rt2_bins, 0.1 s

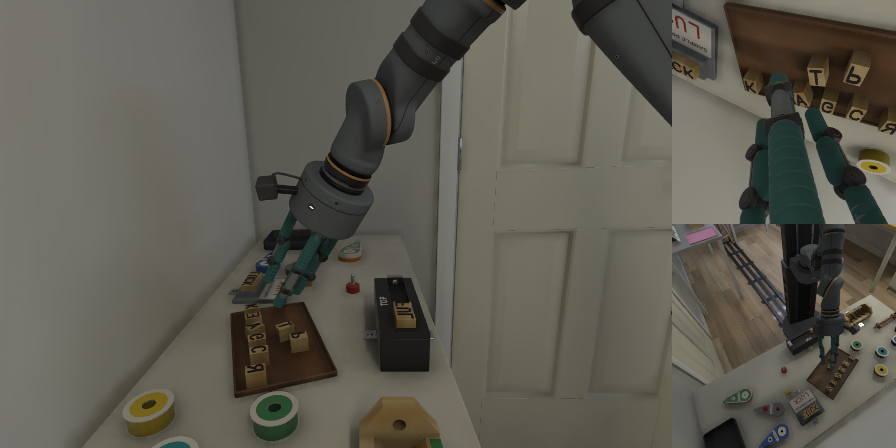R 678 -200 84, 52 -14 -84, -81 21 -54, 40. Base. Camera 459 311 320, 24 -94 -25, -97 -24 -4

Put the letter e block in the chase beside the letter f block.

0 133 127 126 127 126 115 175 128 128 128
